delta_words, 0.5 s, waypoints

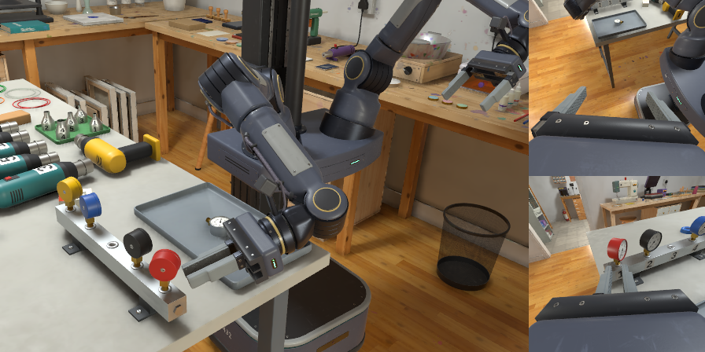R -82 470 629, -88 29 -39, -41 0 91, 17. L 456 330 1106, -67 66 -34, -37 11 92, 110. Camera 545, 2 44 90, 100 -5 0

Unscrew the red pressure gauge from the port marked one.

R left 10 down 2 near 14 tipaway 1 cw 19 tipright 5 open 1 L right 0 tipaway 0
